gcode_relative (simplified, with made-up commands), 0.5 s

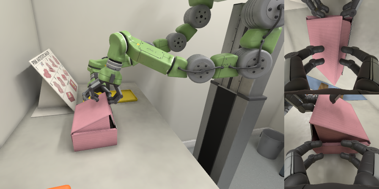R 615 -67 61, -4 82 -56, 100 5 0, 42, tips 18 -29 131, 18 29 131, -18 29 131, -18 -29 130. L 595 29 124, 31 2 -95, -95 -6 -31, 38, tips 18 29 130, 18 -25 130, -18 -26 130, -18 28 130. Base. Camera 598 630 410, -26 -89 -39, -97 25 7

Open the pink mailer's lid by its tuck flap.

T1 G91 G1 X0.0 Y0.0 Z0.0 A0.0 B0.0 C0.0 S50.5
T1 M100 (thumb) 0.6 -1.2 -1.0
T1 M100 (index) 0.0 0.6 -0.9
T2 G91 G1 X11.8 Y0.4 Z25.5 A0.0 B-3.4 C0.0 S37.3
